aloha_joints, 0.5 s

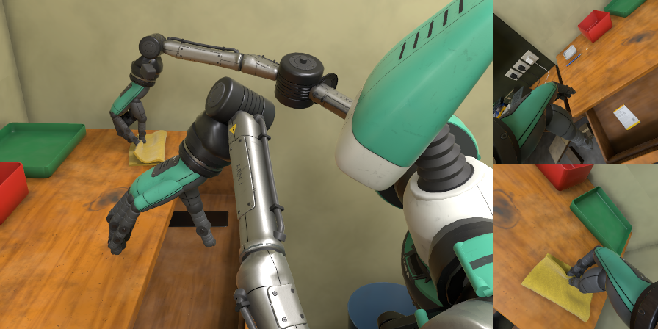R joints -41 136 70 42 111 -77 -15, 723 -418 201, -24 -3 -97, 95 20 -24, 0, tips 14 39 125, 24 49 125, 7 52 126, -10 43 56, -22 42 51. L joints 132 41 -70 114 77 -101 69, 548 84 286, 0 0 -100, -100 0 0, 96, tips 15 12 123, 21 -106 124, 4 -106 125, -13 -107 122, -28 -104 102. Torso joints 37. Camera 405 631 684, 5 -89 -46, -100 -6 0
[2.308, 0.709, -1.227, 1.989, 1.345, -1.770, 1.208, 1.00, 0.015, 0.012, 0.123, 0.021, -0.106, 0.124, 0.004, -0.106, 0.125, -0.013, -0.107, 0.122, -0.028, -0.104, 0.102, -0.710, 2.382, 1.216, 0.735, 1.939, -1.349, -0.263, 0.00, 0.014, 0.039, 0.125, 0.024, 0.049, 0.125, 0.007, 0.052, 0.126, -0.010, 0.043, 0.056, -0.022, 0.042, 0.051, 0.037]

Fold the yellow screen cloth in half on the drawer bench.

[2.308, 0.708, -1.227, 1.989, 1.345, -1.770, 1.208, 1.00, 0.015, 0.012, 0.123, 0.021, -0.106, 0.124, 0.004, -0.106, 0.125, -0.013, -0.107, 0.122, -0.028, -0.104, 0.102, -0.698, 2.289, 1.215, 0.883, 1.920, -1.250, -0.219, 0.00, 0.016, 0.055, 0.119, 0.022, 0.043, 0.124, 0.005, 0.045, 0.122, -0.010, 0.043, 0.056, -0.021, 0.041, 0.052, 0.037]
